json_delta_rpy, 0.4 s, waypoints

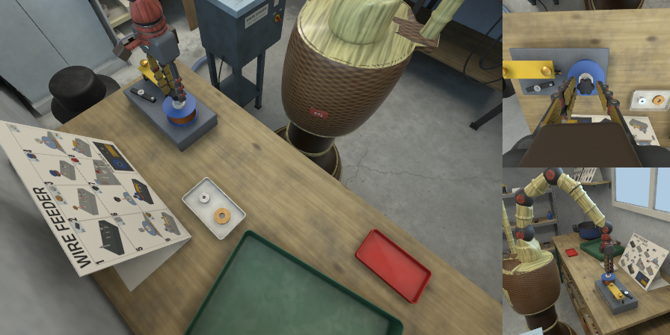R 398 -389 932, 0 -1 -100, 28 96 -1, 44. Camera 748 3 1438, -40 -17 -90, -43 90 2

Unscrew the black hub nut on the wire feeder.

{"arm": {"position": {"x": 0.1, "y": -0.1, "z": -0.1}, "rotation": {"roll": 0.2, "pitch": -0.1, "yaw": -10.1}, "grip": 0.18}}
